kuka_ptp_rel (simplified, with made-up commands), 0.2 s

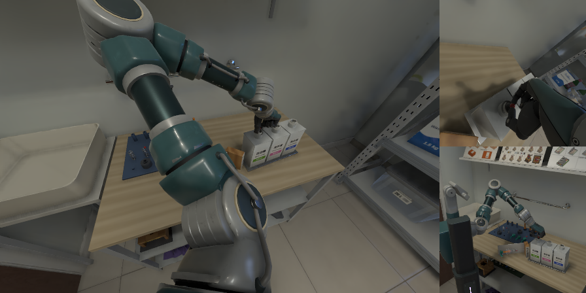R joints 131 34 74 130 -73 -39 -65, -56 -568 186, 1 0 -100, -57 -82 0, 1, tips 17 34 106, 19 57 108, 6 44 66, -10 41 59, -22 40 53. Torso joints 602. Base. Head -84 45. Camera 59 -86 565, 7 -70 -71, -99 -10 0

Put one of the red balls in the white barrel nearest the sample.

PTP_REL {A1 -0.02, A2 -0.01, A3 0.03, A4 0.10, A5 0.16, A6 -0.02, A7 -0.16}
GRIP(0.4)
